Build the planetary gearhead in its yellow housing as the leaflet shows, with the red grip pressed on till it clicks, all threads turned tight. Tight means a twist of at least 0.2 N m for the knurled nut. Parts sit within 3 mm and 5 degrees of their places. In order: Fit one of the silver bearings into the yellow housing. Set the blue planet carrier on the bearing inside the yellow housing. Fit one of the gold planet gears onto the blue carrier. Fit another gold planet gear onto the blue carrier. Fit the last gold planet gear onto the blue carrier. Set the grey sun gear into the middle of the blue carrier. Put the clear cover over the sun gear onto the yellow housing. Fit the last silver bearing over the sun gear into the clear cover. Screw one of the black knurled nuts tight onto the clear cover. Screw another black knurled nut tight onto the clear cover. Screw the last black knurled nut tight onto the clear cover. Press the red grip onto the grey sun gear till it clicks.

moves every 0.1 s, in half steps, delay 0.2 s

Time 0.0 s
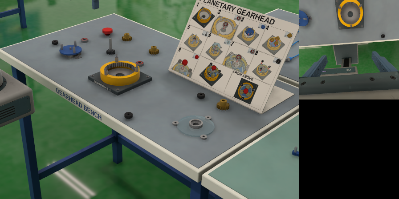C530 R447627629500600500570500428110e374541588

hold
B505500494
B518500480
B534499462
R507502502 B543498452
B540498455
B526499472
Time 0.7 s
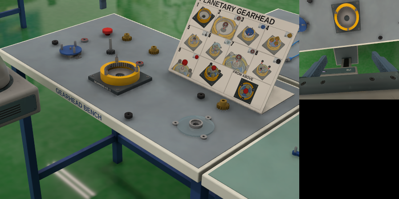C530 R456627629500600500565500424110e379541592

hold
R494498499
hold
hold
hold
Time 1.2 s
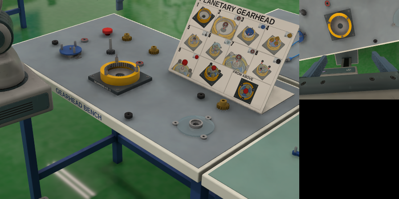C530 R466627628500600500560500420110e389541597

hold
hold
R506516511
R512536526
R519564545
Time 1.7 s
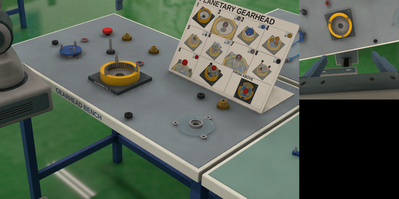C530 R467628629500600500560500420110e390541598

R526584561500498500500
R530600573
R532606579502498499460
R532608579502498499460
R534608577502498499460
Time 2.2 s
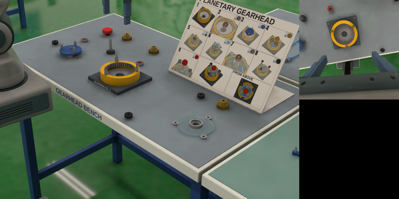C530 R473649644499600499561500420108e409544605

R534608577502498499469
R535608579
R532608579
R534608577
R533604573
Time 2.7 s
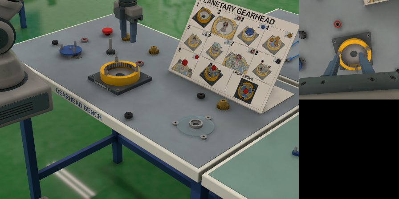C530 R481673661499600500562500421046e428554617

R531594567502498499500
R523572553
R517548535
R509522518
R504508505
